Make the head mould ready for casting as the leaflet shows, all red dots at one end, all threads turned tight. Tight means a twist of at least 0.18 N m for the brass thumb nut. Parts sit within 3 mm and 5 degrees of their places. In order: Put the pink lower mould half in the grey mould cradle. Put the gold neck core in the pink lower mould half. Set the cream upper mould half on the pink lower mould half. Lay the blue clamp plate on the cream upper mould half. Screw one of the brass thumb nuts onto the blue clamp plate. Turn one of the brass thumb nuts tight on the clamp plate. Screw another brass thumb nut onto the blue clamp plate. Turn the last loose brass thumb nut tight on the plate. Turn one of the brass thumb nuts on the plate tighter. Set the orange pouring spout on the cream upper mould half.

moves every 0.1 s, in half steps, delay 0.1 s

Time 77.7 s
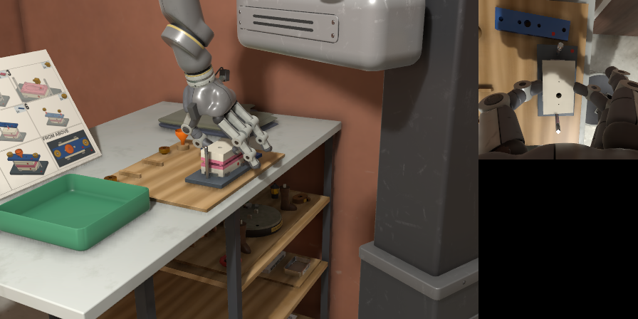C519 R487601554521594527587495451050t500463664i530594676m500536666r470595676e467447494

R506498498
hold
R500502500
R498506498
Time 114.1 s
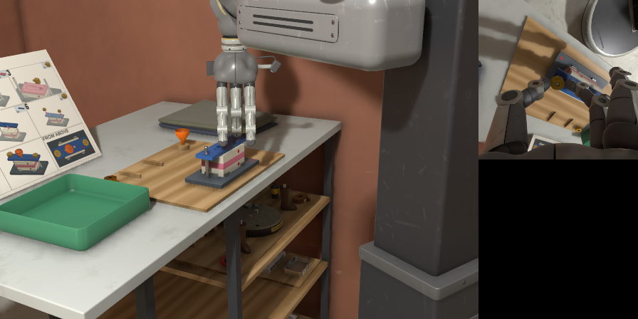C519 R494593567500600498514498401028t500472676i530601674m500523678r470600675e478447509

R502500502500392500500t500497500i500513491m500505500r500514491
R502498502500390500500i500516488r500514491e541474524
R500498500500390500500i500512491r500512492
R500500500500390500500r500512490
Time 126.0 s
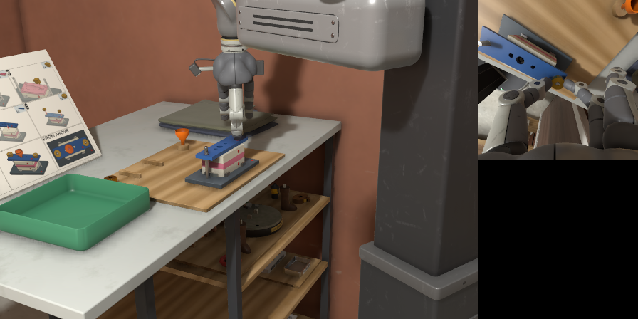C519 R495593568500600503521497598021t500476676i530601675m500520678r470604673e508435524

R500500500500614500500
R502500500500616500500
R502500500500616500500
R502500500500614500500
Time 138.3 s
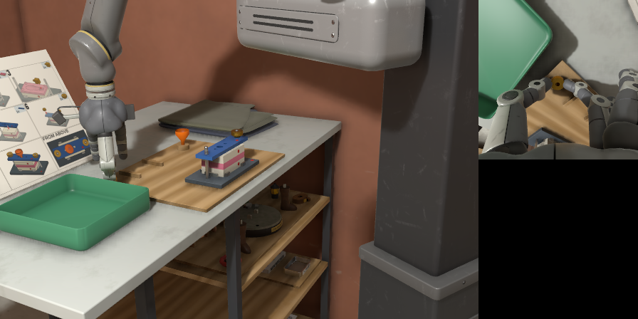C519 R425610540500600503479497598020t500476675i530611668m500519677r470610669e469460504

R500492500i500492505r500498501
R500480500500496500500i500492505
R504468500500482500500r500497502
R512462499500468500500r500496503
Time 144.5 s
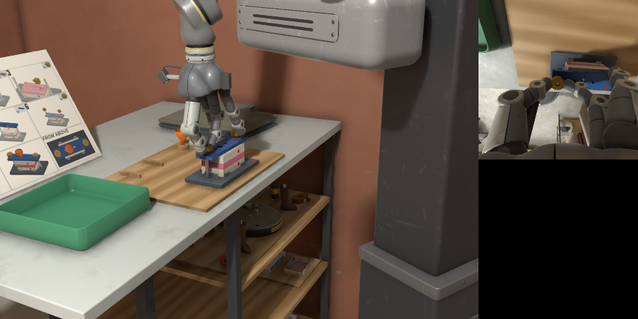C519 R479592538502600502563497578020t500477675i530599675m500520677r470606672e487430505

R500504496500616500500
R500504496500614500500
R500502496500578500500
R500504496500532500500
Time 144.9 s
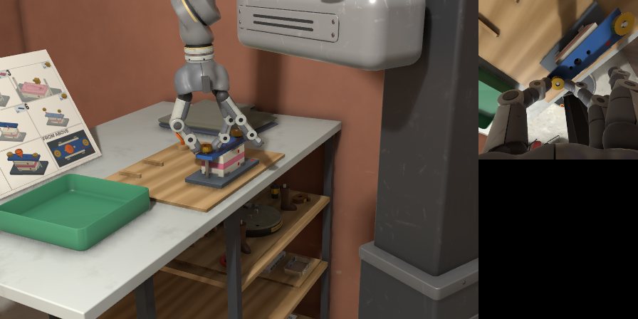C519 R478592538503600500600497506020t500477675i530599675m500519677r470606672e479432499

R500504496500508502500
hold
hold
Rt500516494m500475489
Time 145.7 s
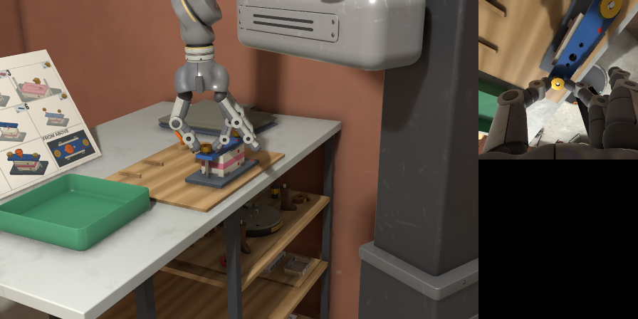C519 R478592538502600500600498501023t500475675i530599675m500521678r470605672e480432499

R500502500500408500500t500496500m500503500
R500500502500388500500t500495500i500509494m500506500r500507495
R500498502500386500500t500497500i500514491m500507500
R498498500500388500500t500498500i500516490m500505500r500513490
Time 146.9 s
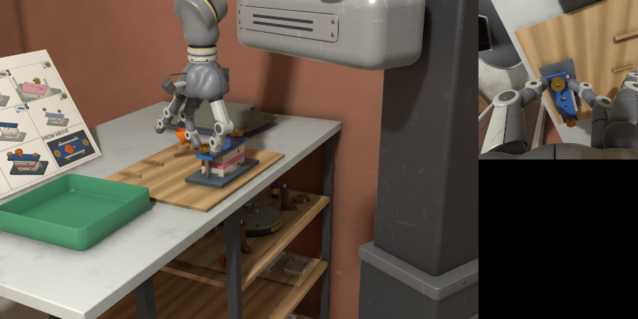C519 R478592538498600502418497557036t500470676i530623659m500529678r470624658e500429516

R500500500500388500500
R502500500500388500500r500503497
R500500500500388500500e548510531
R500500500500386500500
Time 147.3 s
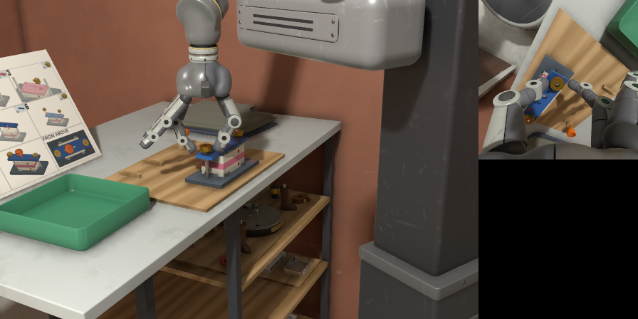C519 R478593537497600500404497474036t500470676i530622659m500529678r470622660e509430522

R502500500500388500500
R502500500500390500500r500504496
R500500500500396500500t500503500i500503498m500497500r500503497
R500500502500434500500t500504500m500495500
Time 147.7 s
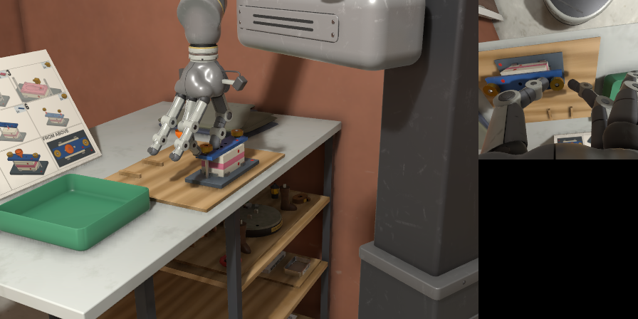C519 R478592537498600498455498411035t500470676i530623659m500528678r470622660e519433528

R500500500500476500500t500504500m500495500
Rt500504500m500495500
Rt500499500m500495500
Rt500499500m500495500
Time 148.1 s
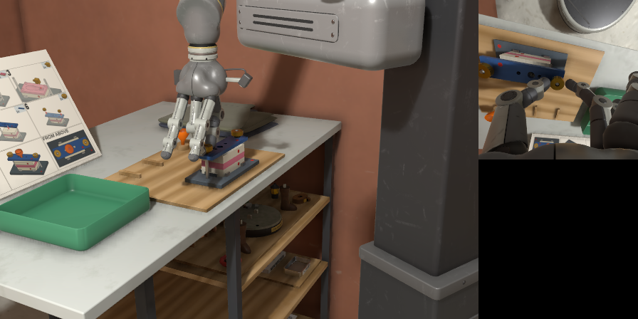C519 R478592538499600498465498406026t500473676i530624657m500522678r470621660e520434528

Rm500495500
Rt500503500i500500501m500497499r500503497
Rt500507498i500495504m500493497r500501499
Rt500511497i500493506m500488495r500496503
R500500500500506500500i500490509m500487495r500493505
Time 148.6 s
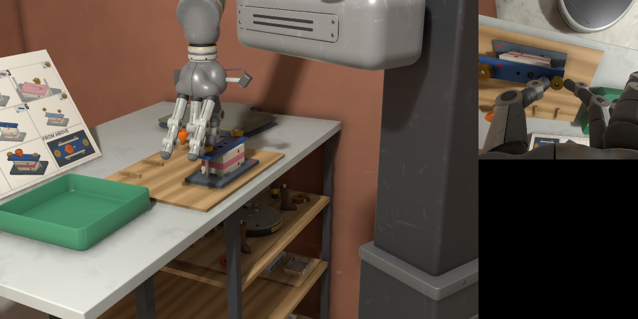C519 R478592537499600498465498406024t500473676i530621660m500520678r470620661e520434528

R500500500500540500500t500510497i500493505m500486495r500493505
R500500500500582500500i500495504r500496503
R500500500500604500500i500494504r500499500
R500500500500612500500i500493504m500486495r500501499
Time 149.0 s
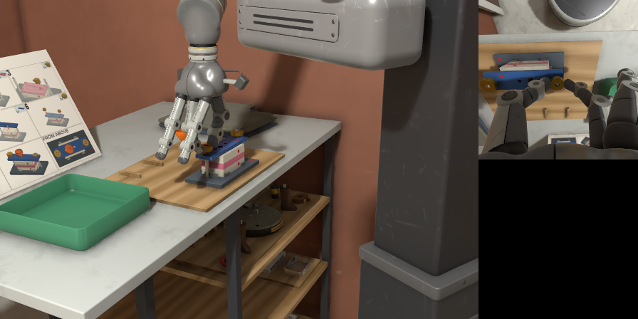C519 R478593538498600499430497429022t500474675i530611668m500520678r470607671e515432525

R500500500500616500500
R500500500500616500500i500495503r500503498
R500500500500616500500i500494503
R502500500500616500500
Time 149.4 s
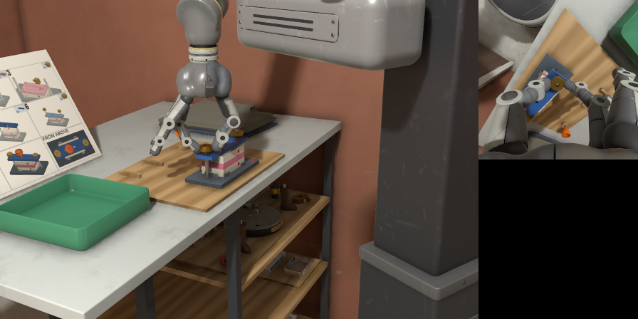C519 R478593538497600501400497509022t500475675i530604672m500520678r470604673e505430519

R502500500500614500500
R502500500500614500500i500496502
R502500500500616500500
R502500500500616500500
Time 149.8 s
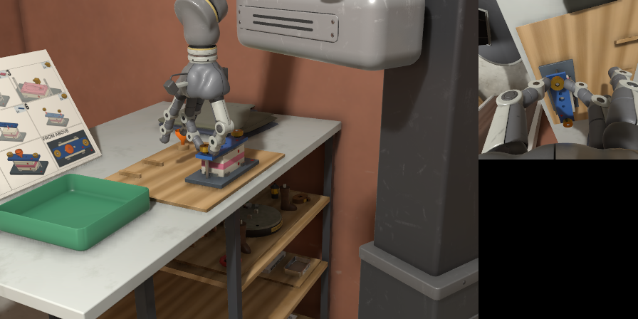C519 R478593538499600503444497583022t500475675i530598675m500520678r470605672e497429513

R502500500500614502500
R502500498500614502500
R502500498500614500500
R502500498500616500500
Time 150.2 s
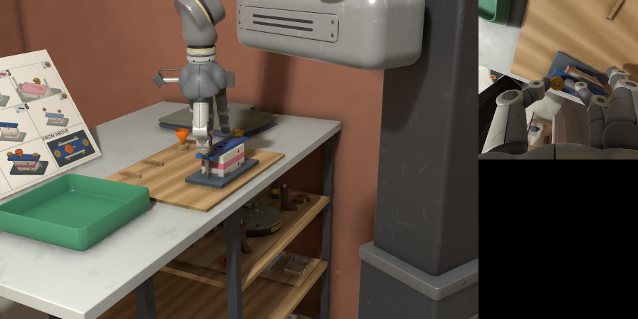C519 R479593538501600503530497595022t500475675i530597676m500520678r470605672e490429508

R500500498500616500500
R500500498500614500500
R500500498500614500500
R500500498500614500500
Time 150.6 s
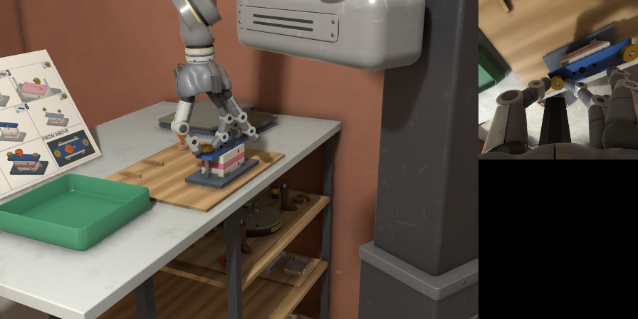C519 R479593538502600501593497537022t500475675i530597676m500520678r470605672e482431502

R500500498500614500500e466514470
R500500498500614500500
R500500498500614500500
R500500498500616500500
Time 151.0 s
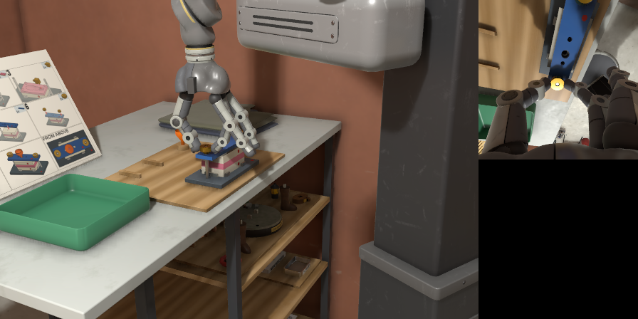C519 R479593538502600499587498451022t500475675i530597676m500519678r470605672e474435495

R500500498500616500500
R500500500500614500500
R500500500500578500500
R500500500502532500500
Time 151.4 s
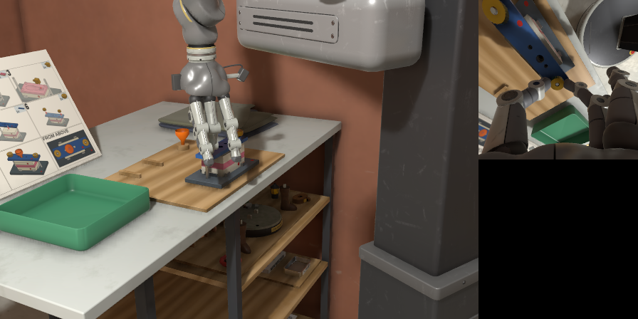C519 R478593538500600497521497402021t500475675i530597676m500519678r470605672e467440488

hold
hold
Rt500506498i500499500m500491497r500502499
R500500500500498500500t500501500i500499500m500498500r500501500
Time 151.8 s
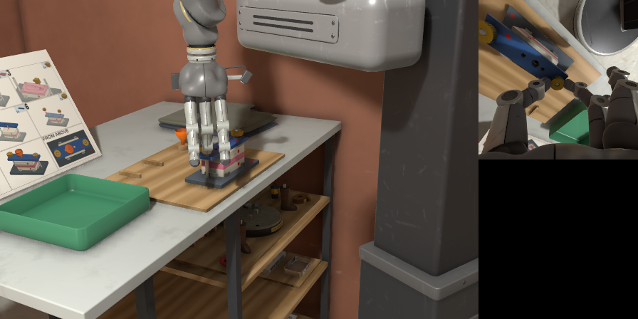C519 R478593538500600498514498401022t500475675i530596676m500520678r470605672e467440487

Rt500499500i500501500m500501500
R500498500500492500500t500498500i500501500m500502500
R502498500500454500500t500497500m500503500
R502500500500414500500t500495500i500503498m500506500r500503498e528478530
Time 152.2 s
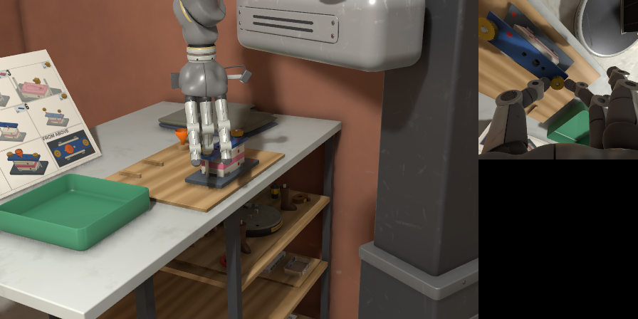C519 R478593537500600498529498404027t500472676i530597676m500522678r470604673e468439489

R502500500500394500500t500495500i500515491m500507500r500508494
R500498502500390498500t500497500i500517490m500505500r500515489
R500498500500392498500t500501500i500516490r500512491
R500500500500392500500t500501500i500514489r500510493
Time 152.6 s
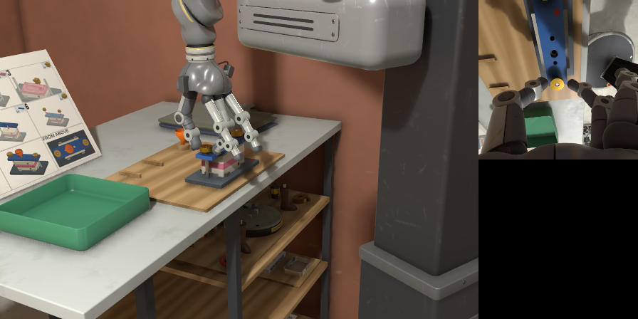C519 R479592538503600499590497457037t500468676i530613666m500528678r470613667e475434495

R500500502500392500500i500510492r500512490
R502500502500392500500i500507494
R500500500500392500500i500504497
R498498500500392500500
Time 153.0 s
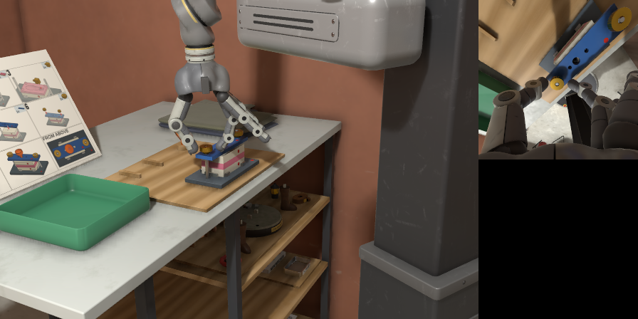C519 R479593538502600502592497538036t500469676i530624658m500529678r470622659e483431502

R500500500498392500500i500501499
R500500500498394500500r500502498
R500500502500394500500
R500498500500392500500
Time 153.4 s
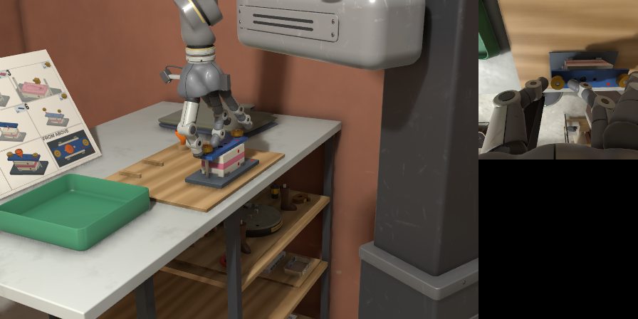C519 R478593538501600503534497594036t500469676i530624657m500529678r470623659e490429508

R500500500500392500500r500503497
R500500500500392500500
R500500500500392500500
R500500498500394500500
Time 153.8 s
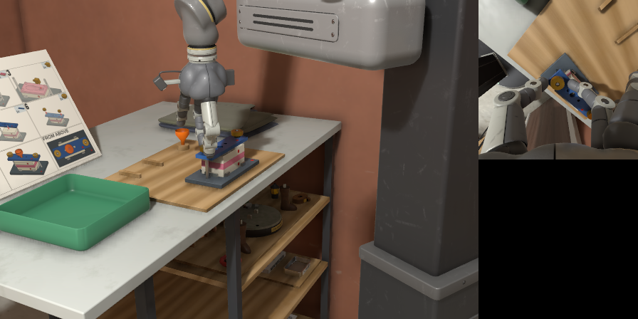C519 R478592538499600503453497588036t500469676i530625657m500529678r470623659e497429513

R500500498500394498500
R500500500500394498500
R500500500500392500500e542506528
R502500500500392500500
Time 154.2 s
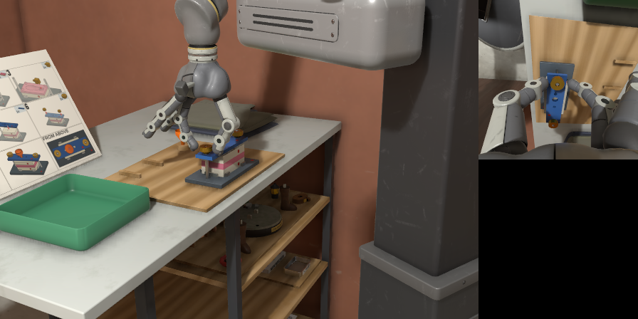C519 R478593538497600501403497525036t500469676i530625657m500529678r470623659e504429518

R502500500500392500500
R500500500500392500500
R500500500500392500500
R500500500500400500500t500504500m500495500r500502498
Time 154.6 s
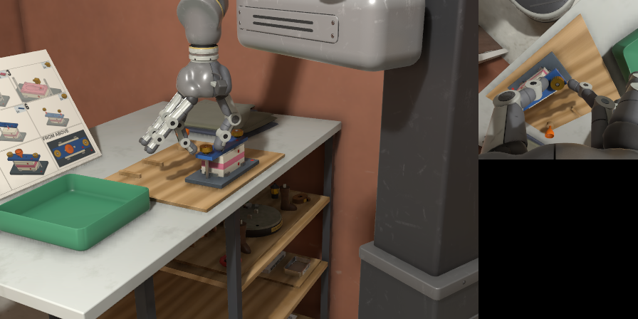C519 R478592538497600499417497444036t500469676i530625657m500529678r470623659e513431524

R500500500500440500500t500505500
R500500500500480500500t500505500m500495500
Rt500505500m500494500
Rt500505500m500495500
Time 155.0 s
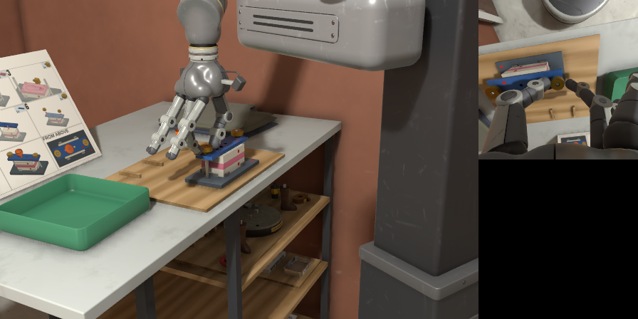C519 R478593538498600499435498424026t500474676i530625657m500523678r470622660e517432526

Rt500499500m500494500
Rt500502500m500497499
Rt500505498i500496503m500491496r500501499
R500500500t500510497i500493506m500487495r500497503
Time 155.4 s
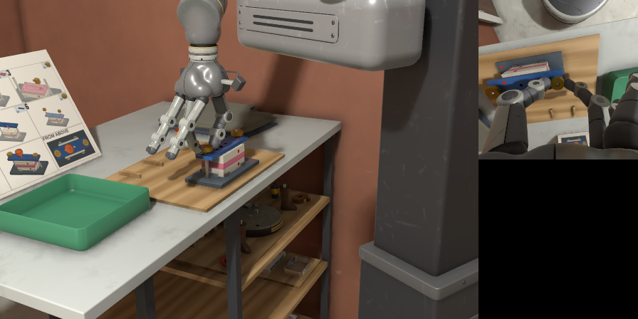C519 R478592538498600499435497424023t500474676i530624658m500520678r470621660e517432526

Rt500511496i500493506m500486494r500493506
R500500500500508500500i500492506m500486495r500491507
R500500500500550500500i500492506r500492506
R500498500500594500500i500492506r500494504
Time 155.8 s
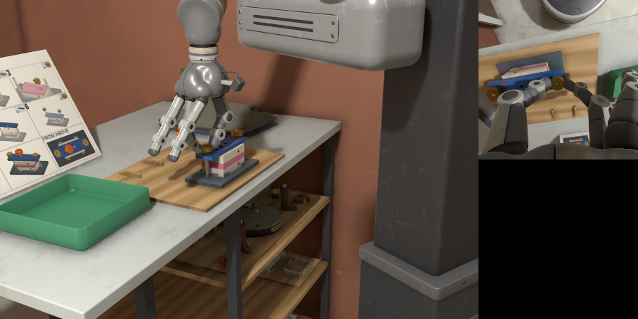C519 R478593538498600499423497436021t500476675i530614665m500520678r470613667e515432525

R500498500500612500500i500492505r500496503
R500500500500616500500i500492505r500496503
R500500500500616500500i500492505r500496503
R500498500500614500500i500492505r500499501
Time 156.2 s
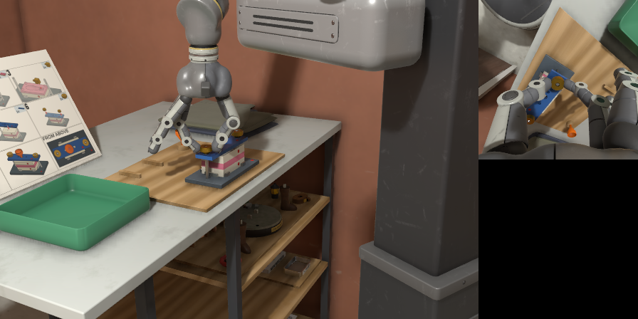C519 R478593538497600501402497518021t500476675i530605672m500520678r470608671e505430519

R500498500500614500500
R500500500500616500500
R502500500500616500500
R502500500500614500500
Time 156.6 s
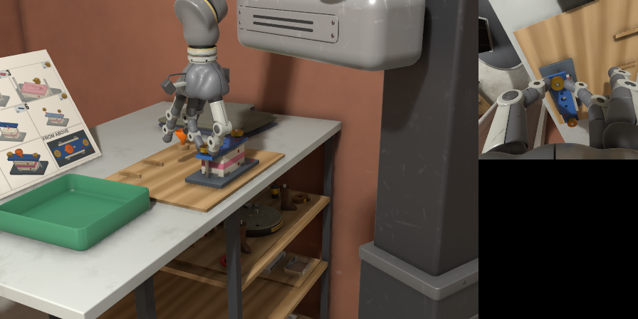C519 R478593538499600503452497588021t500476675i530599675m500520678r470607671e497429514

R502500500500614500500
R502498500500616500500
R502500500500616500500
R502500500500614500500
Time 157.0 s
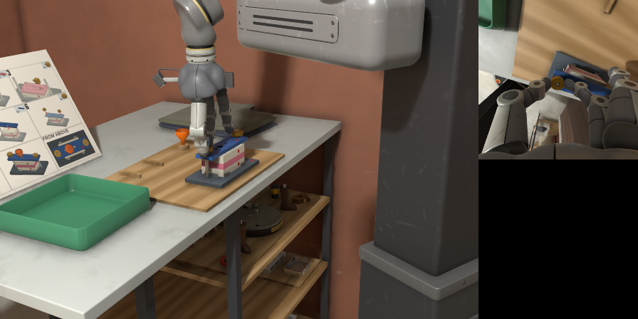C519 R478593538501600502538497592021t500476675i530599675m500520678r470607671e490430508

R502498498500614500500
R502500498500616500500
R502500498502616500500
R502498498502614500500e468508472
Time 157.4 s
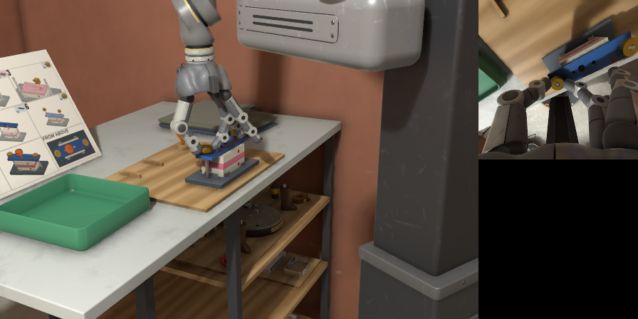C519 R479593538503600501596497529021t500476675i530599675m500520678r470607671e482432502

R502500498500614500500
R502500498500614500500
R500498498500614500500
R500500498500614500500
